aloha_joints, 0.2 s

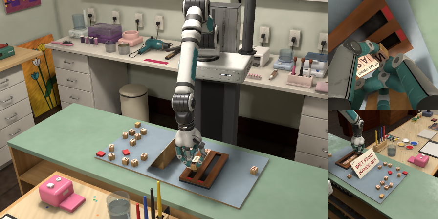R joints -9 49 88 11 42 96, 656 124 73, 1 13 -99, -10 -99 -13, 17, tips 0 -26 148, -14 4 119, 7 10 147, -7 10 148, 20 7 92. Torso joints 723. Base. Camera 1795 496 927, -82 -34 -46, -37 93 -4
[-0.152, 0.856, 1.531, 0.188, 0.728, 1.683, 0.11, 0.000, -0.026, 0.148, -0.014, 0.004, 0.119, 0.007, 0.010, 0.147, -0.007, 0.010, 0.148, 0.020, 0.007, 0.092, 0.723, 0.000, 0.000, 0.000]

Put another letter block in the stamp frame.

[-0.147, 0.878, 1.526, 0.202, 0.715, 1.683, 0.02, 0.000, -0.018, 0.145, -0.017, 0.005, 0.115, 0.004, 0.004, 0.144, -0.003, 0.006, 0.146, 0.020, 0.007, 0.093, 0.723, 0.000, 0.000, 0.000]
